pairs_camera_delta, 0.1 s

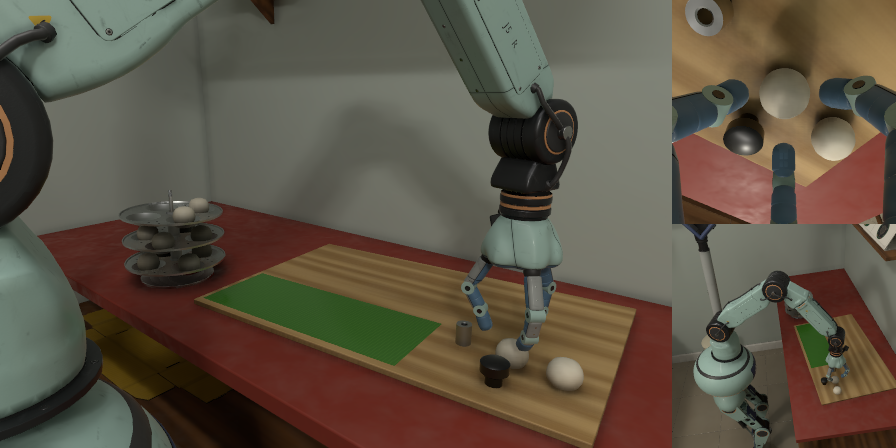R 231 133 638, 1 97 25, 87 12 -47, 54, tips 0 -35 146, 30 17 146, -30 17 146. Base. Camera 362, -1 -97 -26

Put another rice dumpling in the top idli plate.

position x=+1 y=+19 z=+5 rotation rx=+0.1 ry=+0.0 rz=-0.1 grip=-6 thumb thumb_x=+0 thumb_y=+3 thumb_z=+0 index index_x=-3 index_y=-2 index_z=-1 middle middle_x=+3 middle_y=-1 middle_z=+0 | base forward=+0 left=+0 turn_left=+0.0
